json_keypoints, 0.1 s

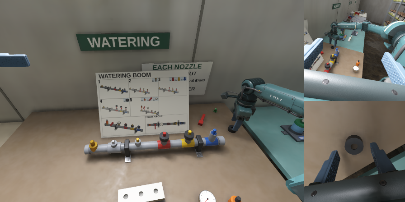R 464 -542 47, -1 -1 -100, 80 -60 0, 58. L 362 141 449, -8 -99 -7, -100 8 0, 110. Base. Camera 113 -24 547, 77 -22 -60, -28 -96 0
{"right": {"points": [464.9, -541.0, 167.5, 432.6, -518.9, 47.5, 495.0, -565.6, 47.4]}, "left": {"points": [371.5, 260.5, 457.3, 297.1, 146.4, 449.0, 426.7, 136.0, 449.0]}, "base": [0.0, 0.0, 0.000]}

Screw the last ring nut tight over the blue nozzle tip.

{"right": {"points": [464.1, -541.2, 150.1, 431.8, -519.1, 30.1, 494.3, -565.7, 30.1]}, "left": {"points": [371.6, 260.3, 457.3, 297.2, 146.2, 449.0, 426.8, 135.7, 449.0]}, "base": [0.0, -0.1, 0.000]}
